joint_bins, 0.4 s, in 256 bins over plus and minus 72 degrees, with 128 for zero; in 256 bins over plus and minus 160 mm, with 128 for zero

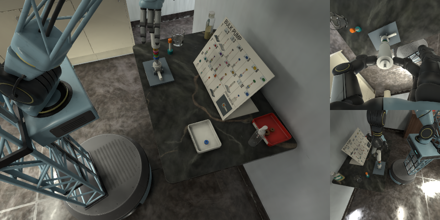R joints 43 45 80 119 -50 63 -166, 574 147 1038, -1 1 -100, -67 -75 0, 36, tips 0 -31 158, 30 95 176, 0 28 160, -30 95 176. Torso joints 511. Camera 202 -561 1551, 27 48 -83, 84 -54 -4

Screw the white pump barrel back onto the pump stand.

127 129 126 129 127 127 129 36 128 128 128 128 128 128 128 128 128 128 128 128 128
